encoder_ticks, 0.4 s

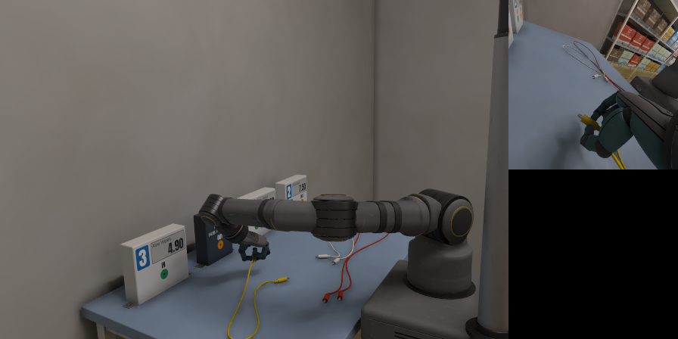R joints -59 82 -80 67 40 95 137, 510 75 39, 24 -23 -94, -73 -68 -2, 3, tips 15 27 90, 15 47 91, 5 38 52. Torso joints 537. Base. Camera -94 936 489, 56 -81 -18, -83 -56 -5
1380,2978,1139,2813,2501,3131,3606,3,15,27,90,15,47,91,5,38,52,537,0,0,2048

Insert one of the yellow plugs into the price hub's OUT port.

1382,2922,1120,2853,2480,3000,3413,0,16,32,88,16,43,89,5,37,53,537,0,0,2048
